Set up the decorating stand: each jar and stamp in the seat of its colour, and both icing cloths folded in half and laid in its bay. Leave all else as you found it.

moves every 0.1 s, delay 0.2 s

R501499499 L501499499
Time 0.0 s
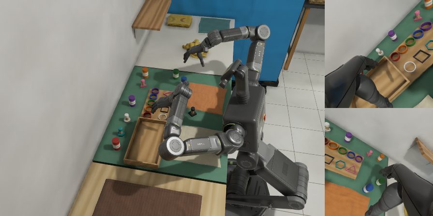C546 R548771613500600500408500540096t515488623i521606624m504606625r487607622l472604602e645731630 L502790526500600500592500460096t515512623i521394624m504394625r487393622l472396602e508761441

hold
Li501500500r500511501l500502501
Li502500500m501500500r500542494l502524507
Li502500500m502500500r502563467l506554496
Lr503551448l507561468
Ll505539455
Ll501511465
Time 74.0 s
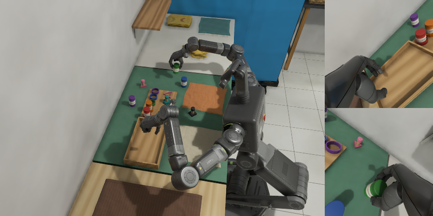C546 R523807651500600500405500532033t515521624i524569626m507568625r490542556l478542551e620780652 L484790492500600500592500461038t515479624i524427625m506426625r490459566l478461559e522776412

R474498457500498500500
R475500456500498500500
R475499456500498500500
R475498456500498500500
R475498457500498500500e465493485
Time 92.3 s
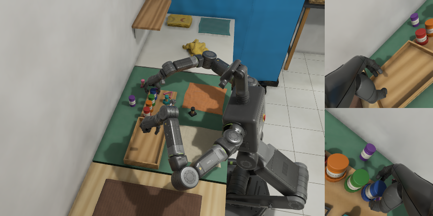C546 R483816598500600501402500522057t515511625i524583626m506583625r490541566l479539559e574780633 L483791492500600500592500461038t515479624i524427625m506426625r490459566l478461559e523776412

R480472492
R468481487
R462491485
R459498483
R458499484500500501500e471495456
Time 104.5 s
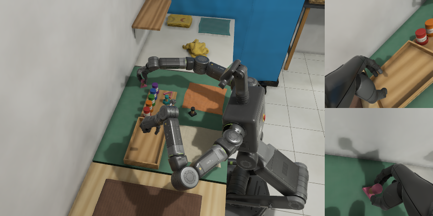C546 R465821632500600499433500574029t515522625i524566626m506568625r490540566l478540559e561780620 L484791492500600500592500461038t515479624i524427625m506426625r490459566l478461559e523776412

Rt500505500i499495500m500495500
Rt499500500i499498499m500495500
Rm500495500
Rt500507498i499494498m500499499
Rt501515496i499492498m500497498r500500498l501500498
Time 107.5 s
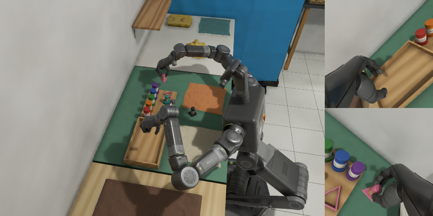C546 R501806626500600501401500516017t515528625i525560626m506561625r489543556l478542551e597778647 L484790492500600500592500461038t515479624i524427625m506426625r490459566l478461559e523776412

R517503461499483500500t503515496m500495498
R516506465499485499500t503514497i498490497
R511513475500489499500
R506517486500493500500e502505501
R503518494
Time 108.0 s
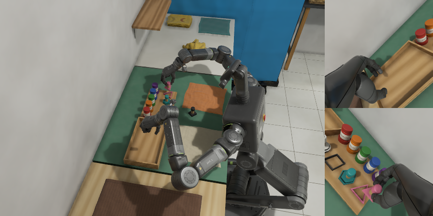C546 R508807608500600500401500490018t515528625i525560626m507561625r489543556l478542551e599780648 L484790492500600500592500461038t515479624i524427625m506426625r490459566l478461559e522776412

R502512499
R502506500
hold
hold
hold
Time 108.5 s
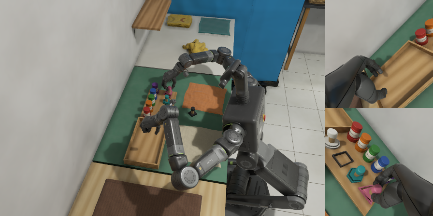C546 R510814604500600500401500484018t516527625i525560626m507561625r489543556l478542551e600782648 L484791492500600500592500461038t515479624i524427625m506426625r490459566l478461559e522776412

R498499501497504500500
R497500502495508500500
R497501501495507500500
R499501500
R501503500
R501504500
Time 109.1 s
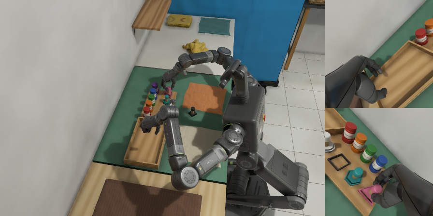C546 R508815605500600495400500491018t516527625i525560626m507561625r489543556l478542551e600783648 L484791492500600500592500461038t515479624i524427625m506426625r490459566l478461559e522776412

R501506500
R501505500
hold
hold
R501499500
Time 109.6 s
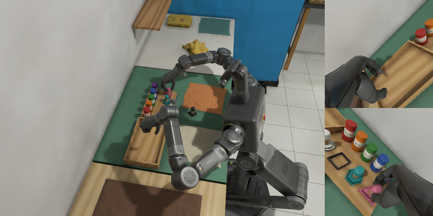C546 R508818605500600495400500491018t516527625i525560626m507561625r489543556l478542551e600784648 L484791492500600500592500461038t515479624i524427625m506426625r490459566l478461559e522776412

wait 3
Rt501511497i498492497m500497499
Rt500504499i499497499m500499499
Rt500499500i500501500m500501500
Ri500502500m500501500
Rt501498500i500502500m500502500
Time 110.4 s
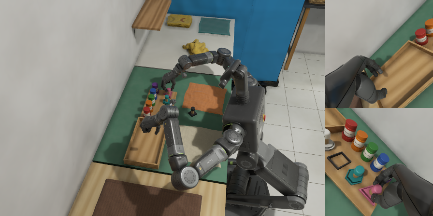C546 R508818605500600495400500491019t515527625i525560626m507561625r489543556l478542551e600785648 L484791492500600500592500461038t515479624i524427625m506426625r490459566l478461559e522776412

Rt500498500i500502500m500503500
Rt500495500i500506500m500506500r500499501l500499501
Rt500491499i499513499m500511500r500499502l501498504
Rt500493499i499512499m500510500r500498506l500499503
Rt500497499r500499504l501498505
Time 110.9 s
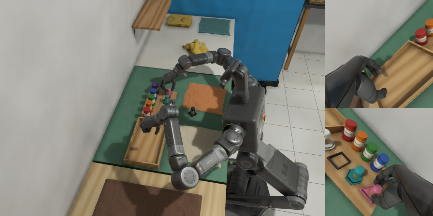C546 R508818605500600495400500491029t515522625i525566626m507567625r490543556l478542551e600785648 L484791492500600500592500461038t515479624i524427625m506426625r490459566l478461559e522776412

Ri500502500r500499507l500500503
Rt500501500l500500503
Rr500499503l500500502
Rr500500502
Rl501500501
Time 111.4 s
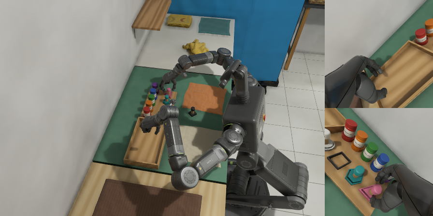C546 R508818605500600495400500491042t515518624i524576626m507575625r490540565l478540558e600785648 L484791492500600500592500461038t515479624i524427625m506426625r490459566l478461559e522776412

Rl501500501
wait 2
R501493500l500499501
R501487500
R501477500
R503472500501502500500
R506468499501507500500
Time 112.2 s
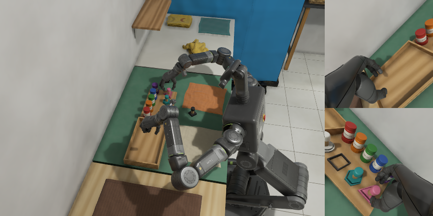C546 R508815605500600495400500491042t515518624i524575626m507575625r490541566l478539560e600784648 L484791492500600500592500461038t515479624i524427625m506426625r490459566l478461559e522776412

R509469498502512500500
R511474498502515500500
R512481498502515500500e498483497
R511487499502514499500
R509490499502511499500
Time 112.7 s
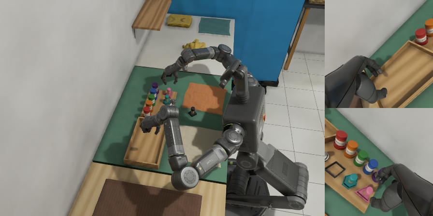C546 R512801604499600497400499508042t515518624i524575626m507575625r490541566l478539560e599777647 L484790492500600500592500461038t515479624i524427625m506426625r490459566l478461559e522776412

R507493499501508499500
R505495499501505500500
R503496500501503500500
R502498500
hold
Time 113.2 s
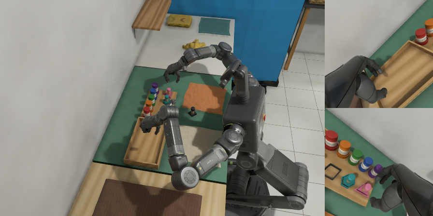C546 R515798604500600500403500523042t515518624i524575626m507575625r490541566l478539560e598773647 L484791492500600500592500461038t515479624i524427625m506426625r490459566l478461559e523776412

hold
hold
hold
R501499499
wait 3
B497502502
B489506507
B476513515
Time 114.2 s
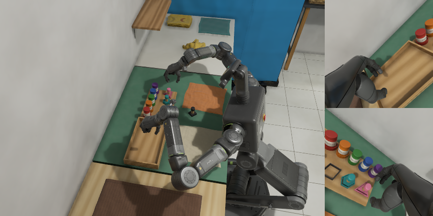C546 R515798604500600500403500523042t515518624i524575626m507575625r490541566l478539560e598772646 L484791492500600500592500461038t515479624i524427625m506426625r490459566l478461559e523776412

R503497497 B463520522
B453526528
B446529532
B444529534
B444529534
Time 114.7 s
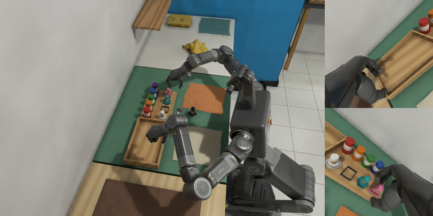C546 R520798586500600500402500517042t515518624i524575626m507575625r490541566l478539560e600772633 L495790472500600500594500466038t515479624i524427625m506426625r490459566l478461559e539776394

B449527531
B456523527
B466518521
B479512514
B491505506
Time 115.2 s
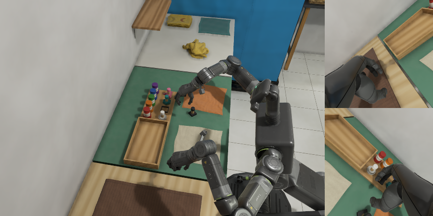C546 R532798549500600500400500506042t515518624i524575626m507575625r490541566l478539560e606773606 L520790434500600501597500477038t515479624i524427625m506426625r490459566l478461559e572776363

hold
hold
hold
hold
hold
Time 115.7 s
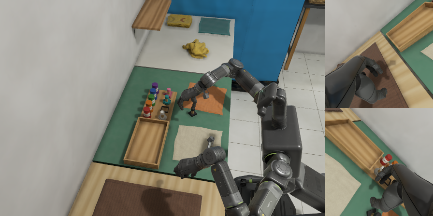C546 R534798543500600500400500504042t515518624i524575626m507575625r490541566l478539560e607773601 L525791428500600500598500479038t515479624i524427625m506426625r490459566l478461559e579776357

hold
hold
hold
R503500503500502500500
R505501506500505500500
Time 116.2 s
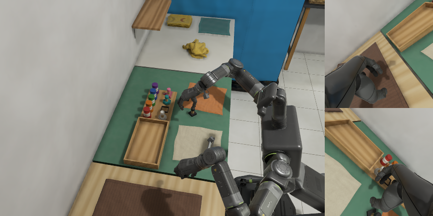C546 R535798543500600500400500504042t515518624i524575626m507575625r490541566l478539560e607773601 L526790427500600500598500479038t515479624i524427625m506426625r490459566l478461559e579776356

R507502511500508500500
R509504515500511500500
R511506519500514500500
R512507521500516500500
R512507522500517500500
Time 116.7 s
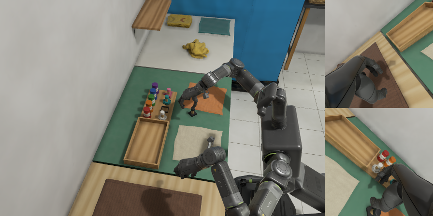C546 R537799546500600500401500513042t515518624i524575626m507575625r490541566l478539560e610773602 L526791427500600500598500479038t515479624i524427625m506426625r490459566l478461559e579776356

R513507522500517500500
R513508523500517500500
R513510522500517500500
R511517520500516500500
R509523516500513500500e510505505
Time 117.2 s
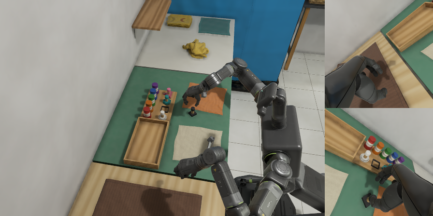C546 R542803555500600500407500537042t515518624i524575626m507575625r490541566l478539560e615775605 L526791427500600500598500479038t515479624i524427625m506426625r490459566l478461559e579776356

R506526510e508507504
R504525504501503500500
R502523501
R501519500
R501514500
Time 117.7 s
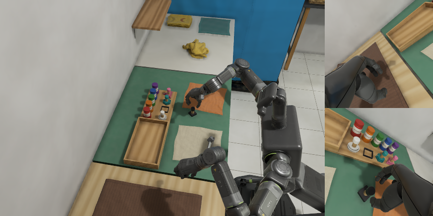C546 R546814563500600500417500556042t515518624i524575626m507575625r490541566l478539560e620778608 L526791427500600500598500479038t515479624i524427625m506426625r490459566l478461559e579776356

R501509500
R501504500
hold
hold
hold
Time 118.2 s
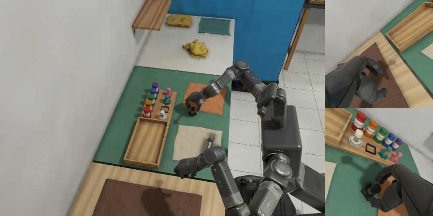C546 R546821564500600500417500556042t515518624i524575626m507575625r490541566l478539560e620781608 L526790427500600500598500479038t515479624i524427625m506426625r490459566l478461559e579776356

R500498500t500504500i499494499m500495500
R499498499
Rt500504500i500495500
Rt500504500i500496500m500495500
hold
Rt500503500i500496500m500495500
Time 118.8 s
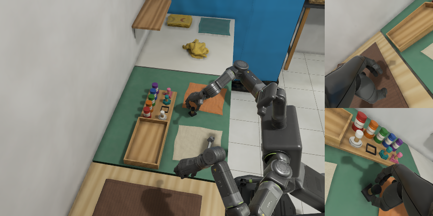C546 R545821563500600500417500556033t515522624i524570625m507570625r490541566l478539560e620781608 L526791427500600500598500479038t515479624i524427625m506426625r490459566l478461559e579776356

Rt499503500i500496500m500495500
Rt499503500i500496500m500495500
Rt500504500i500496500m500495500
Rt500504500i500496500m500495500
Rt500499500i500501500m500495500
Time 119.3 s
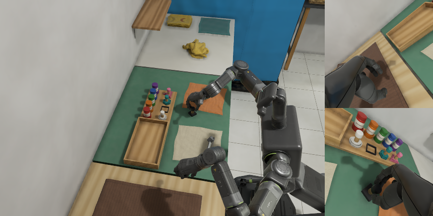C546 R545821563500600500417500556022t515526624i524564625m507563625r490541566l478539560e620781608 L526791427500600500598500479038t515479624i524427625m506426625r490459566l478461559e579776356

Rt501506499i499498499m499498499r500500499l501500499
R501499500t501513496i499495498m499496497r500500497l501501498
Rl501501497
Rt501511497r500500497
R501495500t501511497i499493498m500494498r500500497l501500498
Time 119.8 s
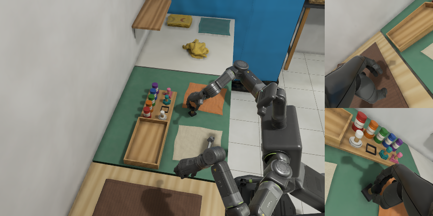C546 R545821563500600500417500556018t515528624i523563625m506561625r490541565l479539558e620781608 L526791427500600500598500479038t515479624i524427625m506426625r490459566l478461559e579776356

R501489500r500500497l500500498
R500480500t500512497r500500497l500500498
R498471500500499500500r500500497l500500498
R490470502500495500500i499493498l500501498
R478475504500488500500t501513497r500501497l500501498
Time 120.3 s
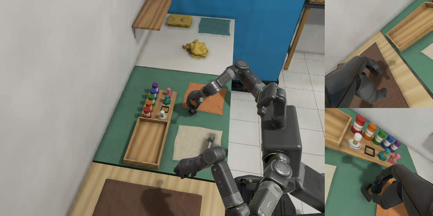C546 R545816563500600500417500556018t515528624i524563625m506560625r490540560l479540555e619780608 L526791427500600500598500479038t515479624i524427625m506426625r490459566l478461559e579776356

R469485505499483500500l500501498e494495497
R465492506499482500500t501514496i499493498m500494497r500501498l500501498
R465497506500481500500t501516496i499492498m500493497r500501498
R465499505500481501500
R465499505500481501500i498491497r500501499
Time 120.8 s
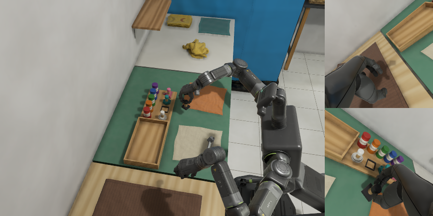C546 R533807565501600499407501536018t515529624i524562625m506560625r490541557l478541551e616777606 L526791427500600500598500479038t515479624i524427625m506426625r490459566l478461559e579776356

R465499506500481501500r500501500
R465499506500481501500
R465498506500481501500
R466499505500482501500e477500485
R468502505500483501500e477500484
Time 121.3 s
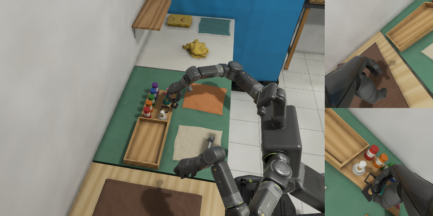C546 R515807568501600500400501505017t514529624i524562625m506560625r490543556l478542551e609779602 L526791427500600500598500479038t515479624i524427625m506426625r490459566l478461559e579776356

R474507504500486501500
R483513503500490500500
R491516502500494500500
R497514500
R500510500
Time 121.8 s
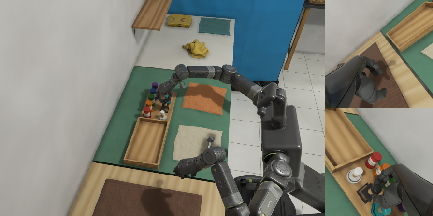C546 R502811570501600499402501481017t514529624i523562625m506560625r490543556l478542551e599780596 L525791427500600500598500479038t515479624i524427625m506426625r490459566l478461559e579776356

hold
hold
hold
R501499501500503501500
R501499501500506501500
R502500501
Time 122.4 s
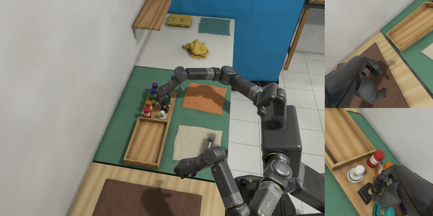C546 R501815570500600499402500480017t514529624i523562625m506560625r490543556l478542551e598782595 L526790427500600500598500479038t515479624i524427625m506426625r490459566l478461559e579776356

R501501500
R501503500
R501505500
R501505500
R501505500
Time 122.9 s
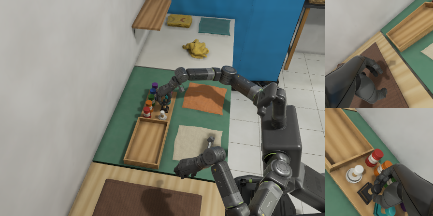C546 R501815570500600499401500485017t514529624i523562625m506560625r490543556l478542551e599782596 L526790427500600500598500479038t515479624i524427625m506426625r490459566l478461559e579776356

Rt502516495
hold
hold
Rt501508498i499496499m500496499
Rt500500501i500499500m500499500
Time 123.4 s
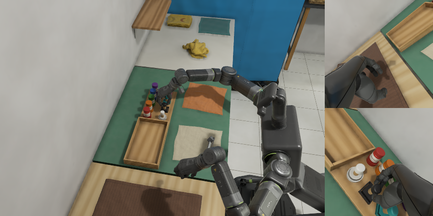C546 R501818570500600499401500485017t514529624i523562625m506560625r490543556l478542551e599783596 L526790427500600500598500479038t515479624i524427625m506426625r490459566l478461559e579776356

Rt500499500i500501500m500501500
Rt500499500i500502500m500502500
Rt500499500i500503500m500503500
Rt500498500i500503500m500503500
R501499500t500492500i500508500m500511500r500499502l500499503
Rt501490500i500511500m500513500r500498506
Rt501493500r500499505l501498506
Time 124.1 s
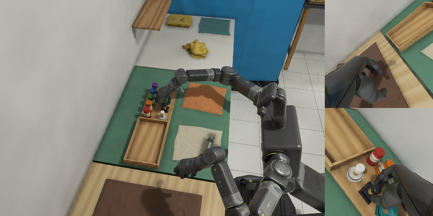C546 R501818570500600499401500485023t514526625i524565625m506563625r490543556l478542551e599784596 L526791427500600500598500479038t515479624i524427625m506426625r490459566l478461559e579776356

Rm500505500r500499503
Rr500500502l500500503
Rr500500502l500500502
Rr500500502
Rr500500502
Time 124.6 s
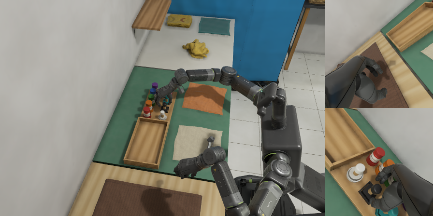C546 R501818570500600499401500485045t515517625i524576625m506576625r490541562l479539557e599784596 L526791427500600500598500479038t515479624i524427625m506426625r490459566l478461559e579776356

Rr500500502l501500501
hold
Rr500499501
Rr500499501
hold
R501498500 L502499501t500504500i500497500m500497500
R501493500 L503500505
R501486500 L505502510500501500500i500497500
R502476499 L507505517500502500500
R505470497500501500500 L510507522500502500500
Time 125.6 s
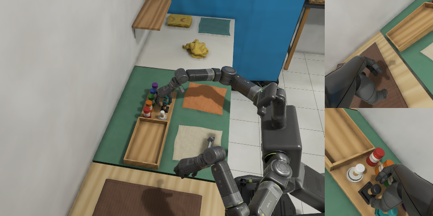C546 R501816570500600499401500485045t515516625i524576625m506576625r490540566l479539559e599783596 L526791428500600500598500479044t515482624i524424625m506424625r490459566l478461559e579776356

R515470489e505485503 L511509527500502500500
R526477480501502500500 L512510529500503500500
R536487473501503500500 L513510531500503500500
R540495469500504500500 L513510531500503500500
R541499468500504500500 L513510531500503500500
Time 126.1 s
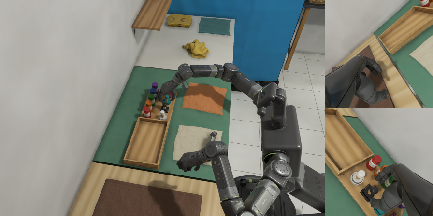C546 R508805565500600500401500487045t515516625i524576625m506577625r490540566l479539559e601778597 L531795440500600500597500475045t515483624i524423625m506423625r490459566l478461559e574775361

R540501468500503500500 L512511531500503500500
R540501468500503499500e510496506 L513511531e481497521
R540500468499503499500e508494504 L512510531500502500500e481496523
R540500468500503499500 L512509530500503500500
R541500468500503500500 L512510530500503500500
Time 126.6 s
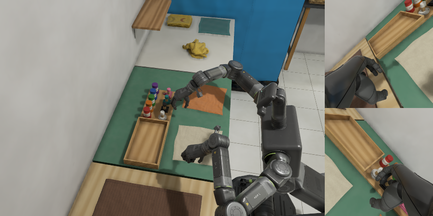C546 R527805550499600500400499493045t515516625i524576625m506577625r490540566l479539559e609777602 L537801455500600500596500471045t515483624i524423625m506423625r490459566l478461559e564775371

R541501467500504500500 L513513529500503500500
R540501468500504500500 L512515528500503500500
R538506469500503499500 L510519525
R534513473500502499500e492497495 L508522520500502501500
R524525481 L507527514
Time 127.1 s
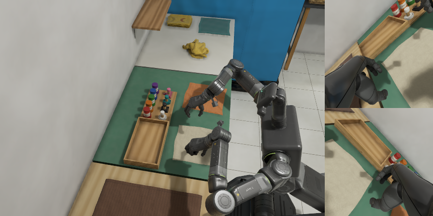C546 R546806534499600501400499499045t515516625i524576625m506577625r490540566l479539559e609775602 L542807469500600500594499466045t515483624i524423625m506423625r490459566l478461559e556775383

R512532490500501500500 L505528509e496512506
R504535496 L503527504
R501531499 L501524502
R501526500 L501521500
R501521500 L501517499
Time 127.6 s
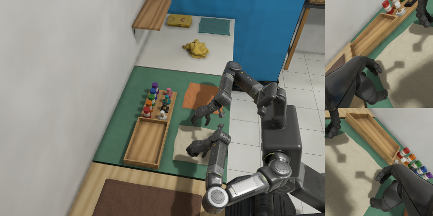C546 R554818527499600501400499501045t515516625i524576625m506577625r490540566l479539559e607778601 L544819475500600499594500465045t515483624i524423625m506423625r490459566l478461559e552780389

R501514500 L501512499
R501510500 L501509499
R501505500
hold
hold
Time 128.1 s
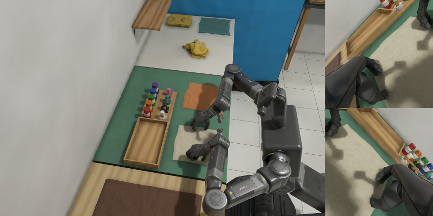C546 R554828527500600501400500501045t515516625i524576625m506577625r490540566l479539559e607784601 L544828475500600500594500465045t515483624i524423625m506423625r490459566l478461559e553786389

L501499500
hold
hold
hold
R500499499 L500499499
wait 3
R501500500 L501501499
R501501500 L502503499500501499500
R501502500499500499500 L502504499
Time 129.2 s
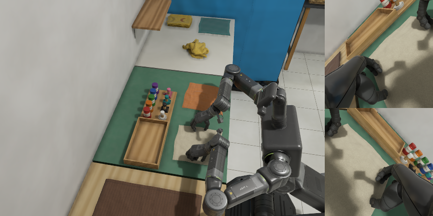C546 R554829527499600501400499501045t515516625i524576625m506577625r490540566l479539559e607784601 L544828475500600500594500465045t515483624i524423625m506423625r490459566l478461559e553786388

R501502499 L501502500
R501501499500500500500
L501500500
Lm501499501
hold
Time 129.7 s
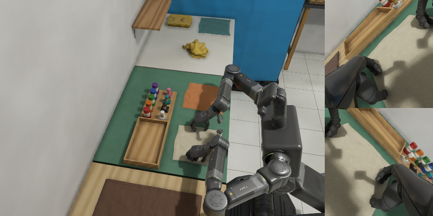C546 R554829527500600500400500501045t515516625i524576625m506576625r490540566l479539559e607784601 L544830475501600499593499464045t515483624i524423625m506424625r490459566l478461559e553787388

hold
R501501500 L501501500
R501502500 L501502500
Rt501501499
Rm500501500 L501502500500500500500
hold
Rt501501500 Lm500498501
hold
Rt501505500i500496500m500496500 Lt500495500i500505500m500504500
